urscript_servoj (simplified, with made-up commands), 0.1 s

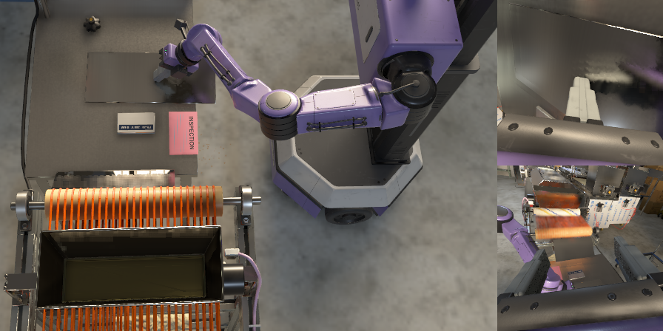R joints 140 66 53 105 8 -44 104, 539 -154 1041, 36 91 -18, 90 -29 33, 94. L joints 82 9 71 73 31 69 -26, 630 -7 604, 58 0 -82, -82 0 -58, 0. Torso joints 529. Camera 586 917 2195, -11 -38 -92, -99 6 9
right: servoj([2.4447, 1.1606, 0.9200, 1.8336, 0.1425, -0.7739, 1.8110])
right: rq_move(0)
left: servoj([1.4339, 0.1597, 1.2435, 1.2791, 0.5436, 1.2067, -0.4487])
left: rq_move(255)
set_torso([0.529])

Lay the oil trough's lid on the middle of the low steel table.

right: servoj([2.4402, 1.1568, 0.9217, 1.8280, 0.1466, -0.7763, 1.8089])
left: servoj([1.3953, 0.0792, 1.2750, 1.0498, 0.6326, 1.1219, -0.5687])
